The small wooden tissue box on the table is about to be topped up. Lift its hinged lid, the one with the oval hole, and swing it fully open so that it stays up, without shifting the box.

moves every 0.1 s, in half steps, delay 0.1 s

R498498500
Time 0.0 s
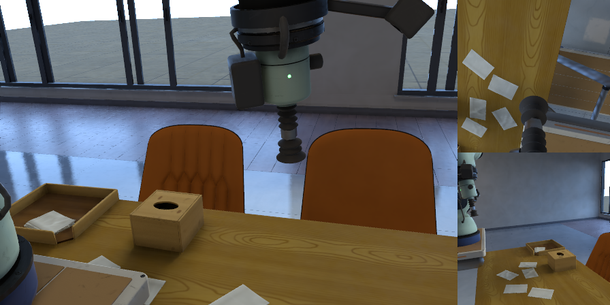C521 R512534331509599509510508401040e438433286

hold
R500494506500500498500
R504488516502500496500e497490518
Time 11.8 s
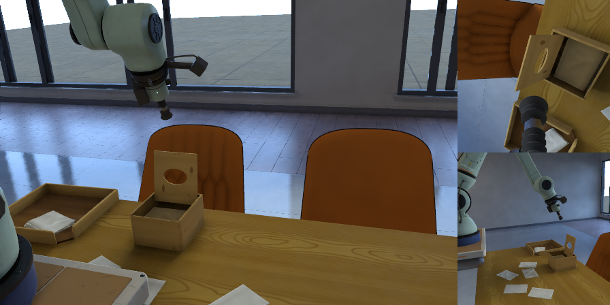C521 R466557453512589544524540412040e430436386

hold
hold
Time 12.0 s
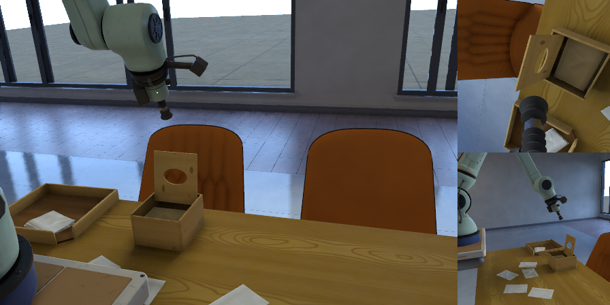C521 R466557453512589544524540412040e430436386

hold
hold
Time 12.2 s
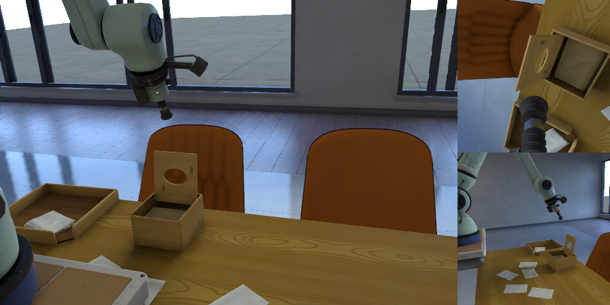C521 R466557453512589544524540412040e430436386

done
